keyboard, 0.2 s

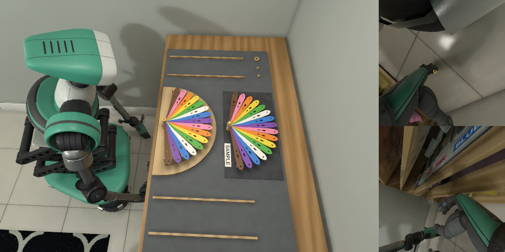R -221 1466 651, -32 5 95, 89 35 28, 33, tips 15 23 125, 24 71 125, 6 70 126, -10 40 66, -21 39 60. L -333 1691 1049, 35 58 74, -10 -76 65, 96, tips 15 34 109, 24 -126 110, 2 -128 110, -13 -129 106, -30 -123 86. Base. Camera 1768, -1 85 53, 100 1 0

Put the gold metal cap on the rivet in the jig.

R> x1 L> thumb 0 -7 4 index 1 7 6 middle -1 7 5 ring 0 7 6 little 1 6 5
